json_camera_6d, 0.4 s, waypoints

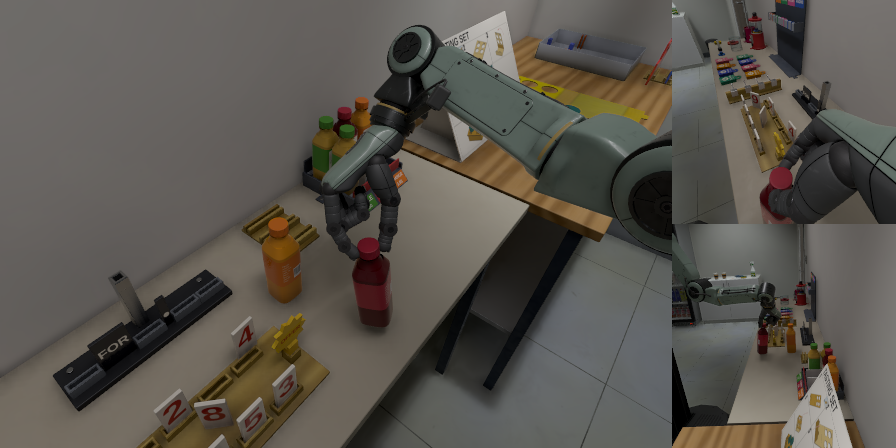R 46 29 582, 22 96 19, -97 22 1, 12, tips 18 35 148, 21 78 149, 8 53 78, -14 50 69. Base. Camera 606, 2 -74 -68
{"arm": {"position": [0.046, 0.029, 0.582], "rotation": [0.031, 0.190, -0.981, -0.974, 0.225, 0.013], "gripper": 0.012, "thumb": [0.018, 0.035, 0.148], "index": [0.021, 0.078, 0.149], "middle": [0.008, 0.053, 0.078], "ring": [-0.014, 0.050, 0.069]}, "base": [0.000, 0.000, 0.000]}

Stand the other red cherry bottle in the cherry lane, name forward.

{"arm": {"position": [0.062, 0.002, 0.604], "rotation": [-0.405, 0.164, -0.899, -0.865, 0.249, 0.435], "gripper": 0.000, "thumb": [0.023, 0.056, 0.142], "index": [0.024, 0.059, 0.143], "middle": [0.008, 0.054, 0.076], "ring": [-0.014, 0.051, 0.068]}, "base": [0.000, 0.000, 0.000]}
